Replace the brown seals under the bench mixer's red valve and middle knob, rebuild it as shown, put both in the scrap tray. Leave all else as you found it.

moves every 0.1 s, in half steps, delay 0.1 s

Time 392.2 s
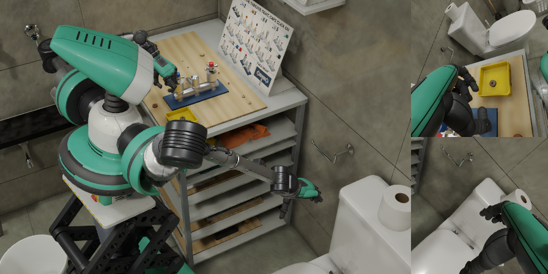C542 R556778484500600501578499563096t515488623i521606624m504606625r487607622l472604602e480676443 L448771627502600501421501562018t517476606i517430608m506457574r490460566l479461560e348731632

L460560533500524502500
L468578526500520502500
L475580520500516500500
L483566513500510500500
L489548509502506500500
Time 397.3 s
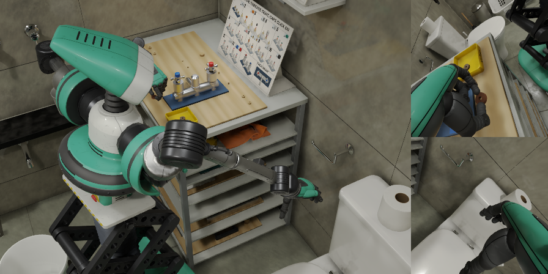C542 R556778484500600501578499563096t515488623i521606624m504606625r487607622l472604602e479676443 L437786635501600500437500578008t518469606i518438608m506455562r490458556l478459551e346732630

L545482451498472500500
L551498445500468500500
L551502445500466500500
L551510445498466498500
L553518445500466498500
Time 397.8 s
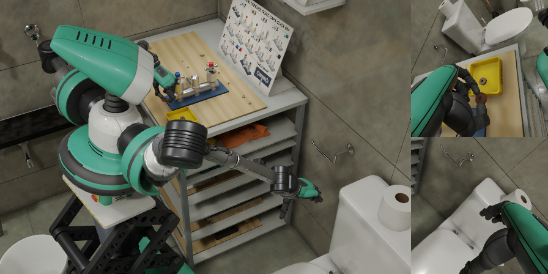C542 R556778484500600501578500563096t515488623i521606624m504606625r487607622l472604602e480676443 L450782622500600500418500557008t518469606i518438608m506455562r490458556l478459551e348732631

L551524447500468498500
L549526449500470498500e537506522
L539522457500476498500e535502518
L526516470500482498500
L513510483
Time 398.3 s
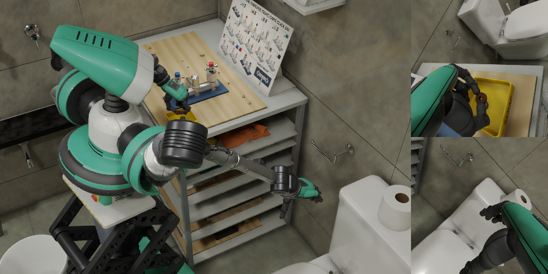C542 R556778484500600501578500563096t515488623i521606624m504606625r487607622l472604602e480676443 L462788609501600500406501534008t518469606i518438608m506455562r490458556l478459551e357734636

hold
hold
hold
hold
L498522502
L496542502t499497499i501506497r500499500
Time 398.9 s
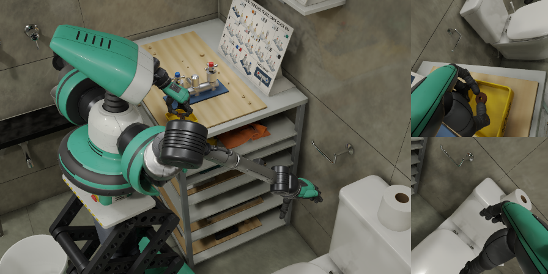C542 R556778484500600501578499563096t515488623i521606624m504606625r487607622l472604602e480676443 L463789608501600500405501532008t518469606i518438608m506455562r490458556l478459551e359735637

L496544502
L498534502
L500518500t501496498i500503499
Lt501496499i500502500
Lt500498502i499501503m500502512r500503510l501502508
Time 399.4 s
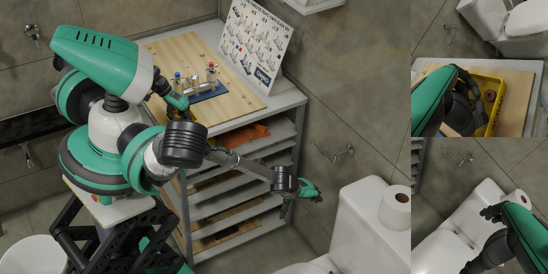C542 R556778484500600501578499563096t515488623i521606624m504606625r487607622l472604602e480676443 L463798608501600500405501532000t518464604i519444605m506455562r490457556l478459551e359737637

Lt500498502i500502503
Lt500498501i500503501
Lt500501500i500499500
Lt500507501i499491500l500500501
Lt499511501i498487500
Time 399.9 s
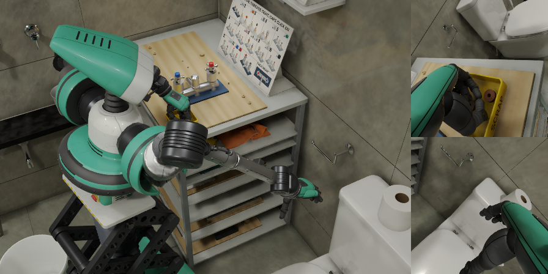C542 R556778484500600501578499563096t515488623i521606624m504606625r487607622l472604602e480676443 L463798608501600500405501532000t518463606i519445608m506457574r490460566l479461559e359737637

Lt500509501
Lt500504500
L500488500t500501499i500499500
L500472500
L500452500
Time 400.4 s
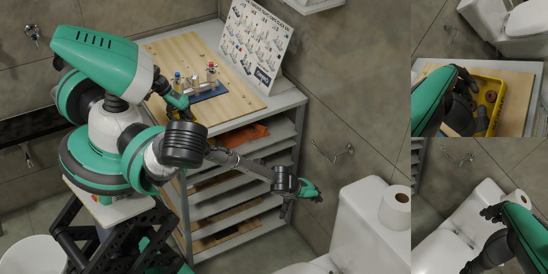C542 R556778484500600501578500563096t515488623i521606624m504606625r487607622l472604602e480676443 L463796608501600500405501532013t517472606i517433608m506457574r490460566l479461560e359737637

L498438500
L498424500
L498412500
L500406500
L500408500
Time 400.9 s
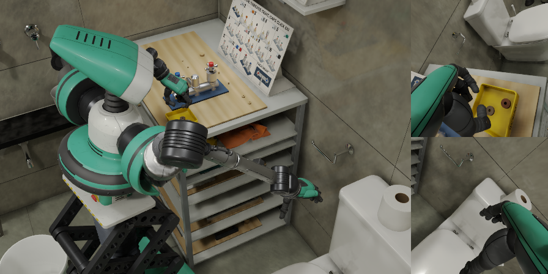C542 R556778484500600501578499563096t515488623i521606624m504606625r487607622l472604602e480676443 L462776608502600500405501532013t517472606i517433608m506457574r490460566l479461560e358733637

L500424500
L500444500
L500468500
L500488500
hold
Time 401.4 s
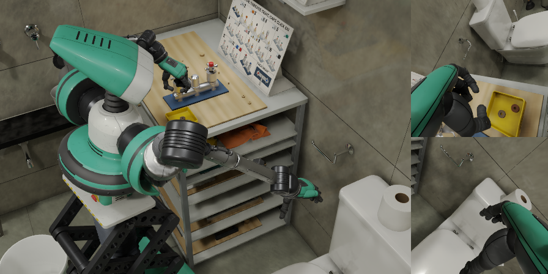C542 R556778484500600501578500563096t515488623i521606624m504606625r487607622l472604602e480676443 L462761608501600500405501532013t517472606i517433608m506457574r490460566l479461560e360730638

hold
hold
hold
hold
hold
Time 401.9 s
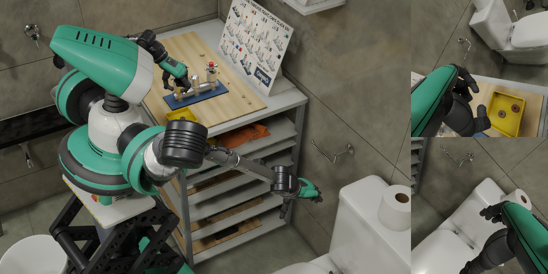C542 R556778484500600501578499563096t515488623i521606624m504606625r487607622l472604602e480676443 L462761608501600500405501532013t517472606i517433608m506457574r490460566l479461560e360730638

hold
hold
hold
hold
hold
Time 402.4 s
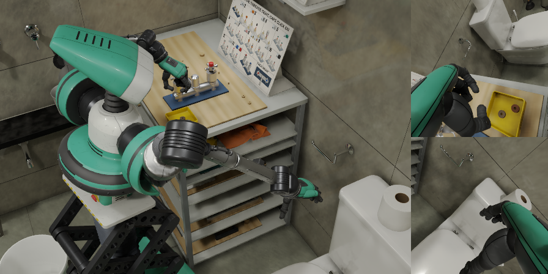C542 R556778484500600501578499563096t515488623i521606624m504606625r487607622l472604602e480676443 L462761608501600500405501532013t517472606i517433608m506457574r490460566l479461560e360730638

done
